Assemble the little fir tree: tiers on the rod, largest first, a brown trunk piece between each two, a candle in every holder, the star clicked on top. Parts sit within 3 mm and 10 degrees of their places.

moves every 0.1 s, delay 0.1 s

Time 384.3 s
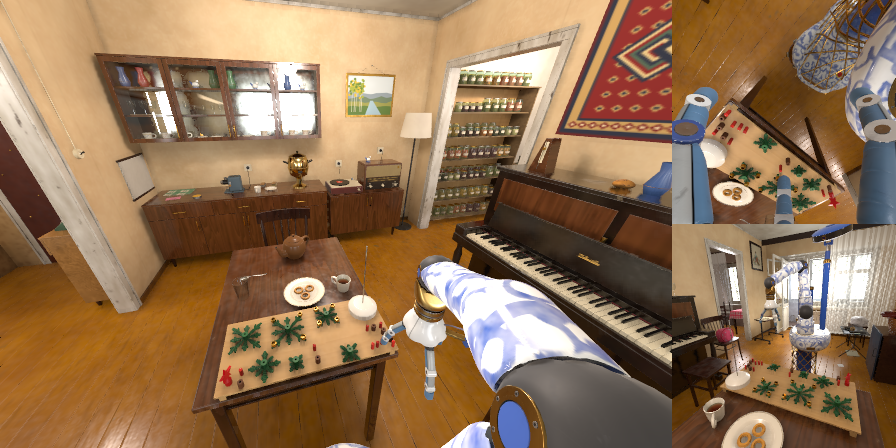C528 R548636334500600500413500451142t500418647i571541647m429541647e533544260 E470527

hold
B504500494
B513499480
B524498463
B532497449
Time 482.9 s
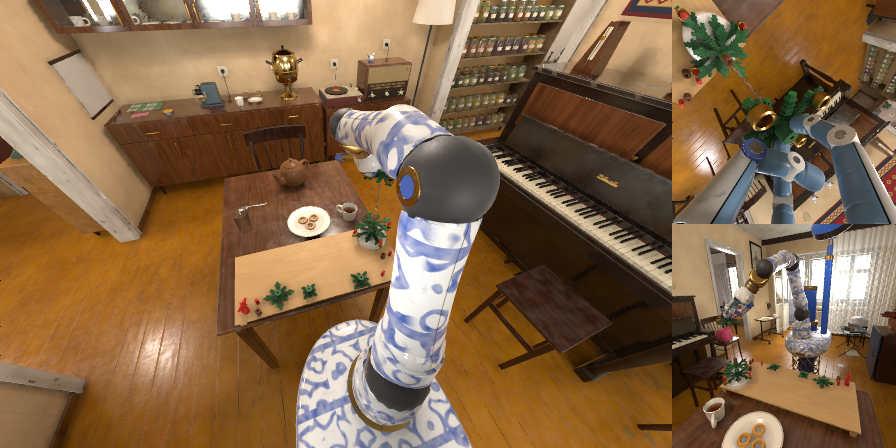C548 R535605399549576543557435549026t500528602i516507647m484507647e527538297 E482547

R500545499
R500551499
R500554500
R501552500
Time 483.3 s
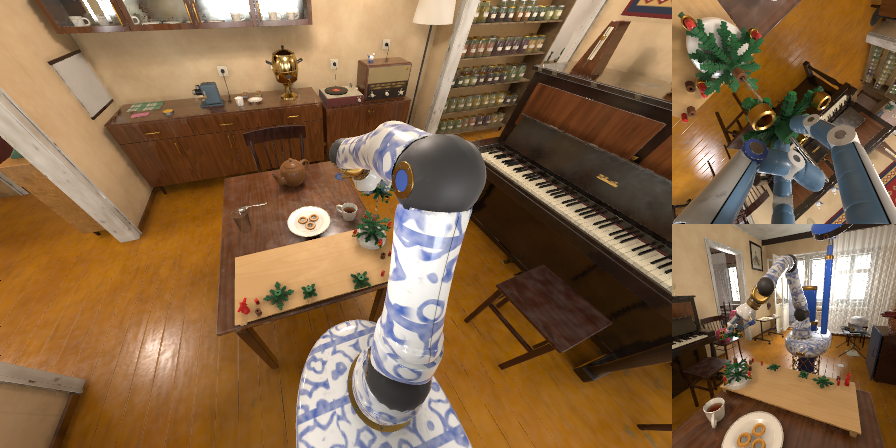C548 R535623399549576543557435549026t500528602i516507647m484507647e527541303 E482547

R500547499500500501500
R499537499e502511520
R500527500
R501517500
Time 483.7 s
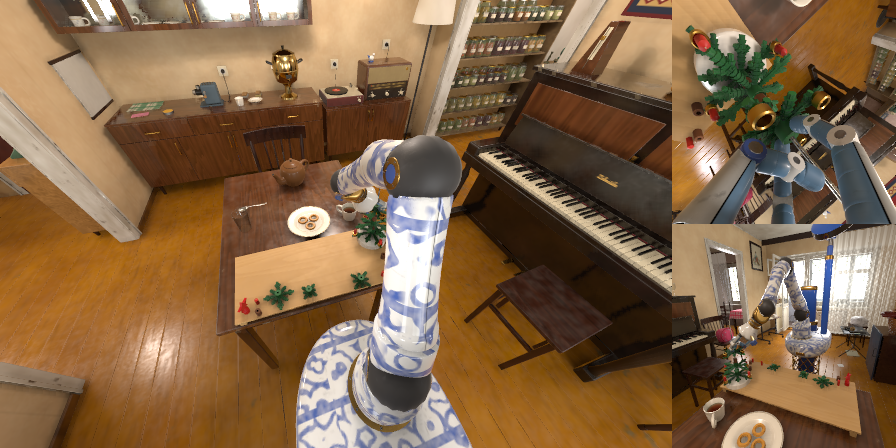C548 R535643399549576542558435549026t500528602i516507647m484507647e527546313 E482547

R500509499
R500503499
hold
R500500500
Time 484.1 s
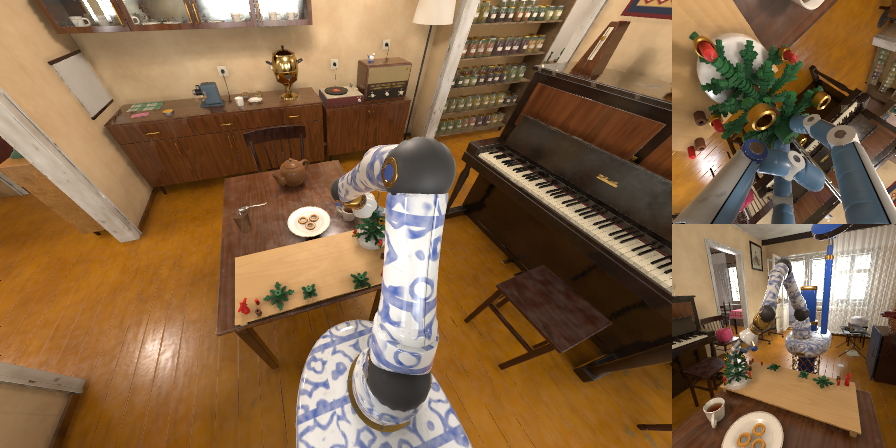C548 R535649399549576543558435549026t500528602i516507647m484507647e527547315 E482547

hold
Ri506504500m494504500
Ri510506500m490506500
Ri509505499m491505499
Ri506504500m494504500
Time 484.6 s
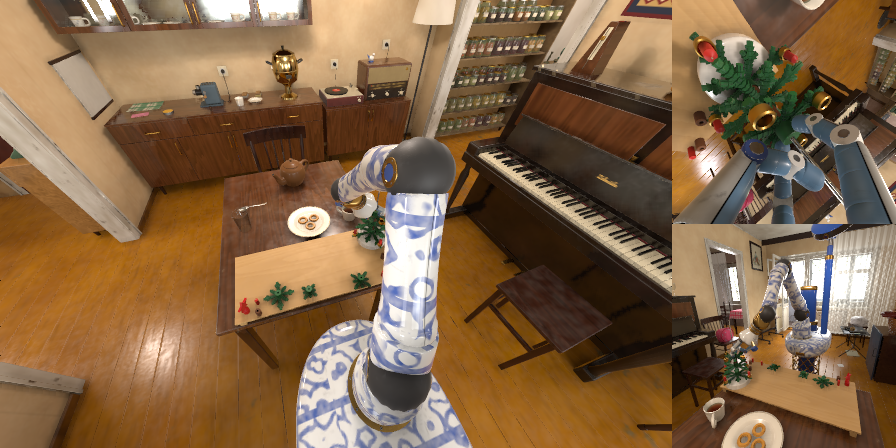C548 R535649399549576543558435549032t500528602i519509647m480509647e527547315 E482547

Ri500501500m501501500
Ri497500500m503500500
hold
hold
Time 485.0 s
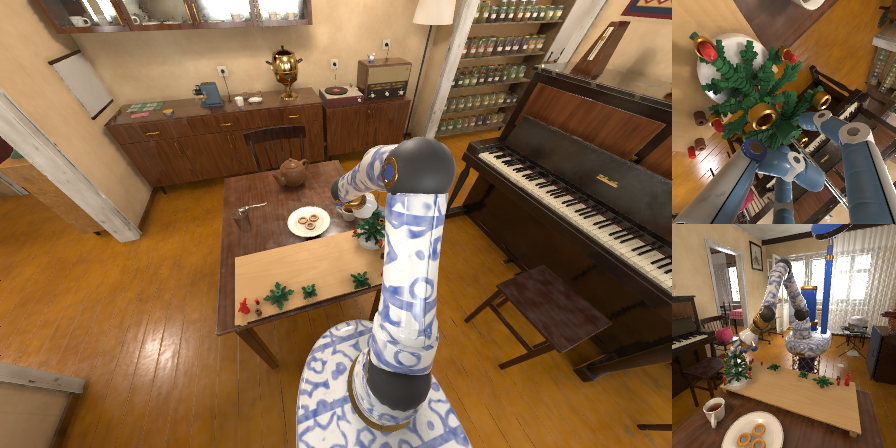C548 R535649399549576543558435549038t500528602i523513647m477513647e527547315 E482547

Rm501500500
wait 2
R497496497
R494492494
R490487488
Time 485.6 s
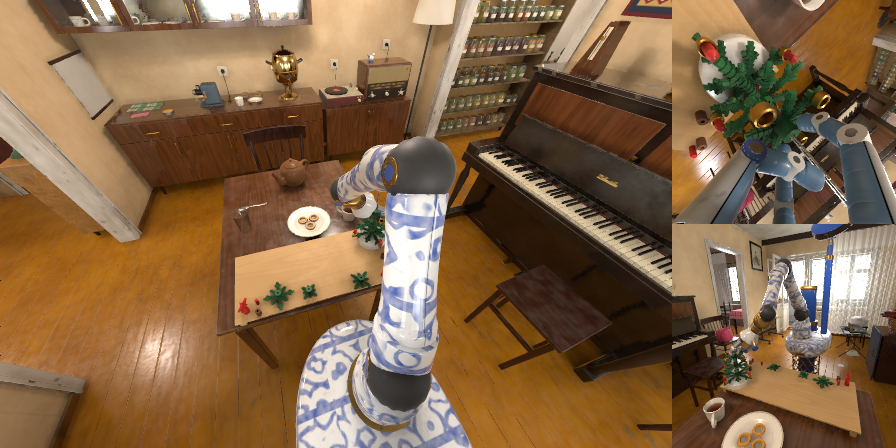C548 R534648398549576543558435549036t500528602i521512646m478512647e527547315 E482547

R489485481499502500500
R493491470498505502500
R499500461496508504500
R507510455495512506500
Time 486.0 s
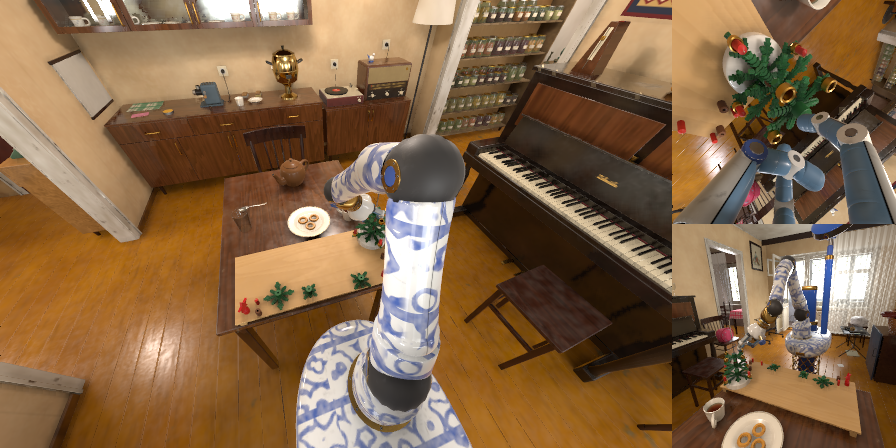C548 R531643388549578539561437548036t500528602i521512646m478512647e525543308 E482547

R512518453494514507500
R515523453494516508500
R515527455494516509500
R515532459495515509500
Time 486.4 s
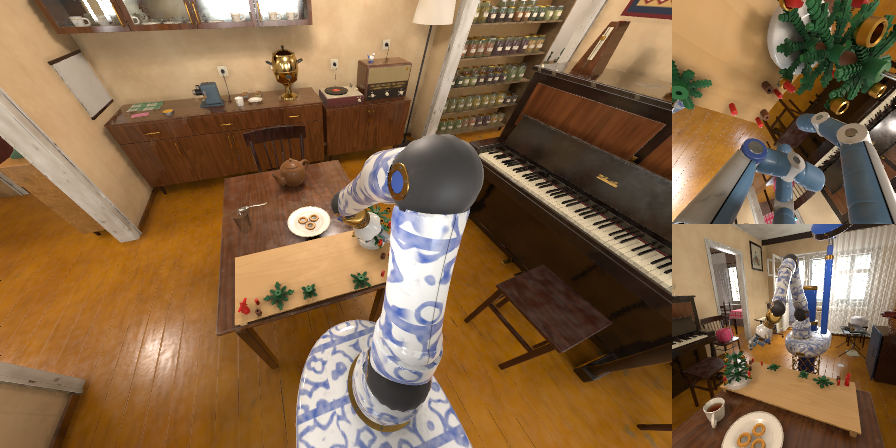C548 R536651368547585524576447538036t500528602i521512646m478512647e526540301 E482547

R514536465496513508500e510504509
R508536476497509505500
R504534488498505503500
R501526496
